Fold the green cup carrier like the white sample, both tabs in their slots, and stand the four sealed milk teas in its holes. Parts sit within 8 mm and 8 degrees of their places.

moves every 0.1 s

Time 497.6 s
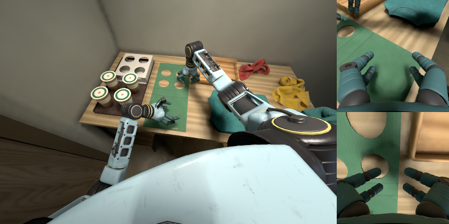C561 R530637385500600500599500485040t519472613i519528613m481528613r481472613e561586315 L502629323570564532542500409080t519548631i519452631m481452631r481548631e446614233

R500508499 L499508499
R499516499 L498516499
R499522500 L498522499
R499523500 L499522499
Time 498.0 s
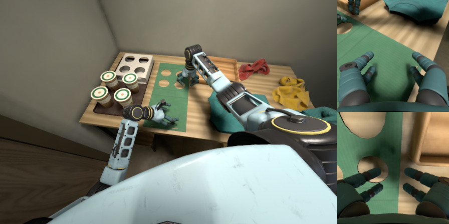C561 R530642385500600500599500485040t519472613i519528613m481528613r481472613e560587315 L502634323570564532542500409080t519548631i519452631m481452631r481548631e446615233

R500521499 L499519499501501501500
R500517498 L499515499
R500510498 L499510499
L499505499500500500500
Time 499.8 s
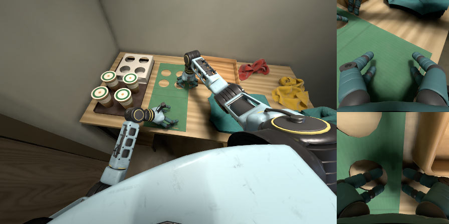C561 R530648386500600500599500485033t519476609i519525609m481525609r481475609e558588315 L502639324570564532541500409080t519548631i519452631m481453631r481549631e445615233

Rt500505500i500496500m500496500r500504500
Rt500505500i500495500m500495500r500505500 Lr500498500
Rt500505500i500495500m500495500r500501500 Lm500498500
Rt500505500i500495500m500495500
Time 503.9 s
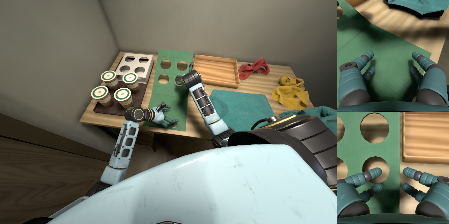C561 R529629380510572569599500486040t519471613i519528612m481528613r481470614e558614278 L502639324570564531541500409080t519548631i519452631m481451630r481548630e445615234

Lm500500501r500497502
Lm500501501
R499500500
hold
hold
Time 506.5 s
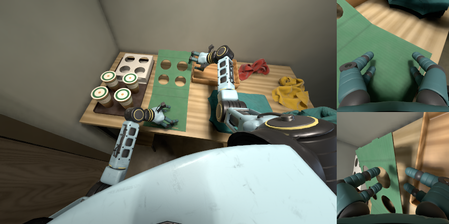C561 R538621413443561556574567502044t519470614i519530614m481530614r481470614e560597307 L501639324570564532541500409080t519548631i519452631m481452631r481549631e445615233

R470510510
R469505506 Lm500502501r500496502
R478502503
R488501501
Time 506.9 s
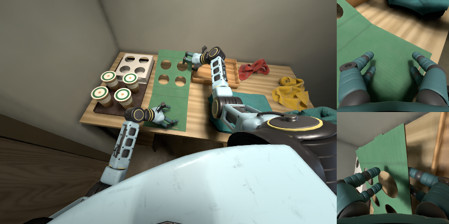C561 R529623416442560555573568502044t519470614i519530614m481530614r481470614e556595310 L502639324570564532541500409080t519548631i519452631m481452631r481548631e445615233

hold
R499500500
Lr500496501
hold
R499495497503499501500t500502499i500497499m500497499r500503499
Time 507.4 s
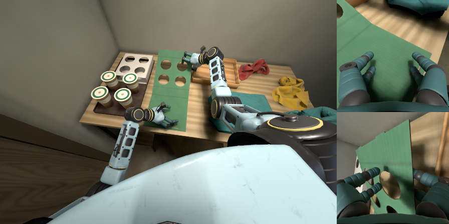C561 R528623416442560556573568502044t519470614i519530614m481530614r481470614e555595310 L501639324570564532541500409080t519548631i519452631m481452631r481548632e445615233

R499486492509496503500t500505498i500492497m500492497r500508497
R500476483517492505500t500504497i500497497m500497497r500503497
R500468475523487507500t500502497i500498497m500498497r500502497
R499463469527484508500t500502497m500500497r500500497 Lm500503500r500496500
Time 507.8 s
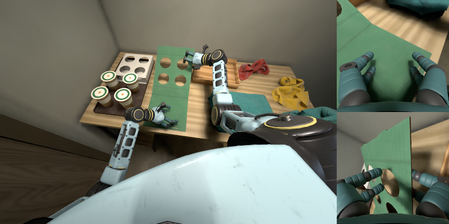C561 R528615411434546560568570522036t519474611i519526611m481526611r481474611e557601304 L501639324570564532541500409080t519548631i519452631m481452631r481548632e445615233

R498462466529481509500i500498498m500498498r500501498
R498463463530480508500t500503498i500497498m500497498r500503498
R498466461530479507500t500504499m500497499r500504499
R498469459530478506500t500505500i500497500m500495500r500504500
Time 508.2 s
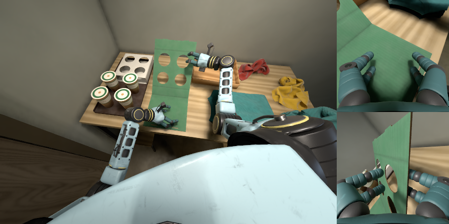C561 R527602398419520554554561558030t519478609i519524609m481523609r481477609e558606296 L501639324570564532541500409080t519548631i519452631m481452631r481549631e445615233

R498472456529477504500t500505500i500495500m500495500r500505500 Lm500503501r500495501
R498476454529476503500t500505500i500495500m500495500r500505500
R497479452528476501500t500504500i500494500m500500499r500505500
R497482452528476499500t500501499i500497498m500497498r500502498
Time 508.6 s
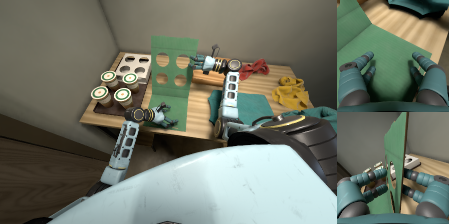C561 R526594383406504535534538586019t519483609i519519610m481519609r481483609e560609291 L501639324570564532541500409080t519548631i519452631m481452631r481548631e445615233

R496485451527476498500t500503497i500493495m500492495r500506495
R496488454526480497500t500506494i500489491m500487492r500510492
R495492460524487496500t500510492i500484487m500484488r500515488
R496495471518494497500i500487490m500487490r500512491
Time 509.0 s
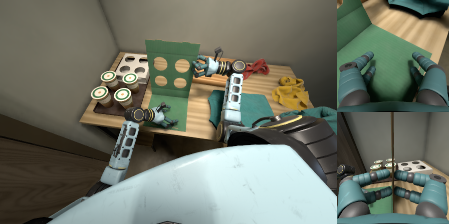C561 R524590368401500517516510598002t519489605i519507601m481507602r481493601e562610288 L501639324570564532541500409080t519548631i519452631m481452631r481548631e445615233

R497498483511497498500t500510494i500489495m500489494r500511495
Rt500508495m500490496
R500499498502499500500
Rt500506496i500491495m500491494r500511494 Lr500494502
Ri500491494m500490493r500511493
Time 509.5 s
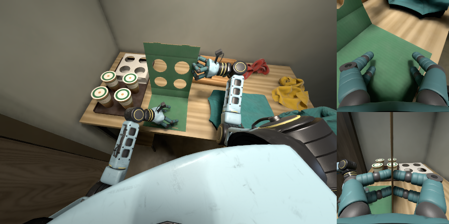C561 R524590365401501515515503599000t519492606i519506603m481506603r481493603e561611286 L501639324570564532541500409080t519548631i519452631m481452631r481548631e445615233

Rm500490492r500511492
Ri500491493 Lm500504501
hold
R499500500
R498500496503500500500
R497499487507500499500
R495500473515500498500 Lr500494501
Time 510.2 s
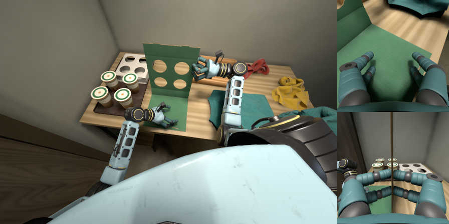C561 R523590363401501515515499599000t519492606i519506603m481506603r481493603e561612284 L501639324570564531541500409080t519548631i519452631m481452631r481548631e445615233

R492502457523500497500
R491508444531500496500t500506496
R489514436536500495500
R489522434538499494500m500490491r500511491
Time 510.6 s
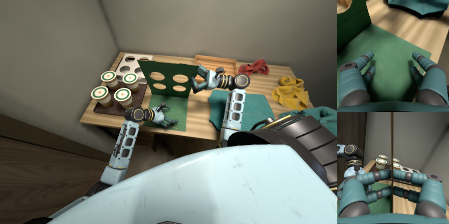C560 R521592345401501516515465593000t519493606i519506603m481506603r481493603e558616269 L501639324570564532541500409080t519548631i519452631m481451631r481548631e445615234

R490528437538497494500
R491530446534496494500i500491492 Lm500505501
R493528458528495494500t500505496 Lr500495501
R495522473520496495500e502495472 Lr500495501
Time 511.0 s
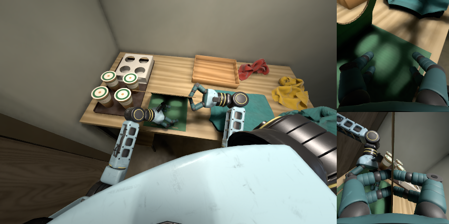C560 R518601327401502514509433574000t519493606i519506603m481505603r481493603e554616249 L501639324570564532541500409080t519548631i519452631m481451631r481548631e445615234

R497513487513496496500e510497486 Lr500495501
R499506499e513499498 Lm500506500r500495500
R500501509r500512490 Lr500496500
R501500515m500491492
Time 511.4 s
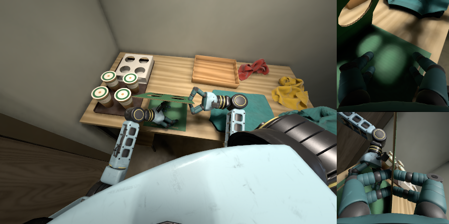C560 R518603326401504512505428569000t519493606i519507603m481505603r481492604e557615247 L502639325570564532541500409080t519548631i519452631m481450631r481547631e445615234

R502501521
R503504526t500504497 Lm500507501
R503507529
R503512529 Lm500507501r500498501
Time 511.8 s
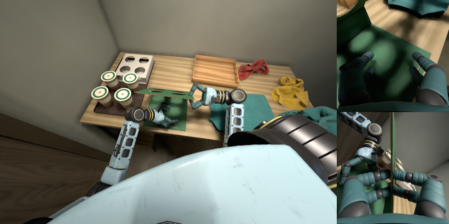C560 R519603333401504511505427568000t519493606i519506603m481505603r481493603e559616253 L502639325570564532542500409080t519548631i519452631m481451631r481547631e445615234

R503516528t500505496 Lm500507501
R503519525 Lm500507501
R502520521m500490491
R501518515
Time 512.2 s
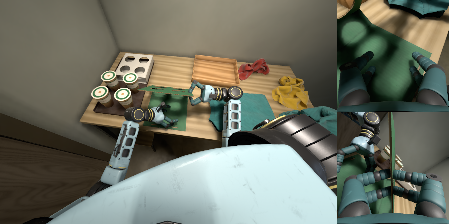C560 R520609340401504511505427568000t519492606i519506603m481506603r481493603e560616260 L501639325570564532542500409080t519548631i519452631m481452631r481548631e445615234

R500515510 Lr500497501
hold
R499504503
R499498499500500500500
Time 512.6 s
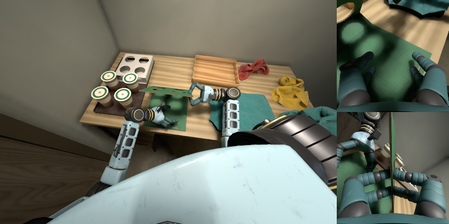C560 R520611342401504511505427568000t519492606i519506602m481506603r481493603e560616261 L501639325570564532542500409080t519548631i519452631m481452631r481548631e445615234

R498494495501500499500
R498490490
R497487487501500500500
R497487486
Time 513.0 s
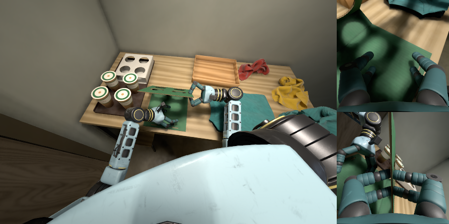C560 R520607338401505512504426567000t519492606i519506602m481506603r481493603e560616259 L501639324570564532542500409080t519548631i519452631m481452631r481548631e445615234

R497489486
R497492488
R498495491t500505497r500512490
hold
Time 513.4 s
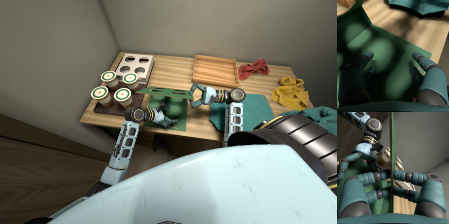C560 R519605334401505512505426567000t519492606i519506603m481506603r481493603e559616254 L501639324570564532542500409080t519548631i519452631m481452631r481548631e445615233

R499499498
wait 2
Lm500505501
hold
L500509498500500501500
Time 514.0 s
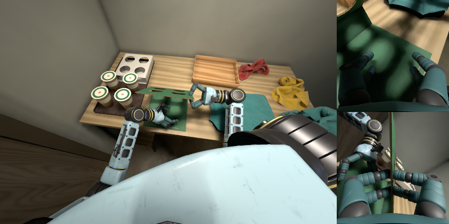C561 R519605334401504512505426567000t519492606i519506603m481506603r481493603e559616254 L501639324570564532542500409080t519548631i519452631m481453631r481548631e445615233

L497505491498499504500
Rr500512489 L493500482496497507500m500504500
Ri500491493 L485497464492494514500m500505500
R499500499 L479494450489491519500m500504500r500500501
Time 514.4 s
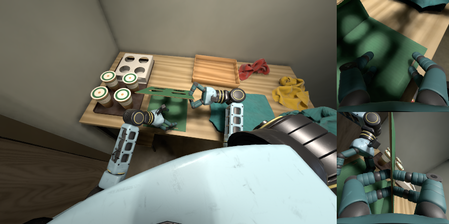C561 R519605334401504512505426567000t519492607i519506603m481506603r481493603e559616253 L498639317562572531545499411080t519548631i519452631m481455631r481545632e445616229

L478485442486488522500r500502500
L481475443484485523500m500498500r500503500
R500500498501499499500 L490462453482480522500m500496500r500503499
R500501498 L500451466483478519500r500502499e522495526
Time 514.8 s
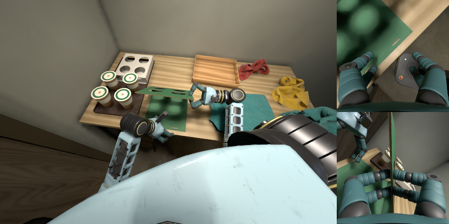C561 R519605334401505511504426567000t519492607i519505603m481506603r481493603e560616254 L493631300536590525561498421080t519548631i519452631m481454631r481547632e445617223

R500503497502499499500 L507450478486479514500e482488562
R499504495503499499500 L507458486488483510500e448476583
R498505493504499498500 L503468490490486508500e434461590
R497506493504499497500 L500473492490487507500e448451582
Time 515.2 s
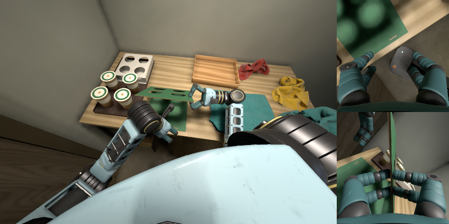C561 R519606332401506510502424565000t519492607i519505603m481506603r481493603e560616252 L495617295520596520576497435080t519548631i519452631m481453631r481548631e435610245

R498508491506498496500t500505497 L503468492490486507500e465439577
R499512487508497495500 L508457491487481509500e481420580
R498516484510496493500 L512452496486476510500e497411573
R498519483511495492500 L514461510487470509500e510422555
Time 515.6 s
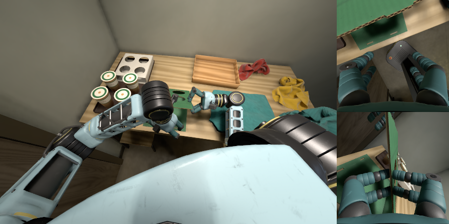C561 R518609329401510508497419559000t519492607i519505603m481506603r481493603e560616250 L497605293509599512587498450080t519548631i519452631m481453631r481548631e427587271

R498517486510495492500 L516476524491469506500e516438536
R499512490507497494500 L515491532495473503500e513455522
R499507494504498496500 L511500530498479500500e508466514
R499504496 L506502520
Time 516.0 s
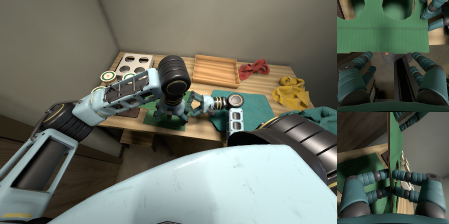C561 R518614326402517507488414549000t519492608i519505603m481507603r481493604e561615247 L502600302500600504598501482082t517548631i519450631m481453631r481548631e431569281

Rt500506495r500512488
Rt500508491i500492493m500490493r500511492 Li500503500
L500503503501498500500t502501500i500504500
L500503503t503501500
Rm500490494 Li500505500
L500503503t504501500
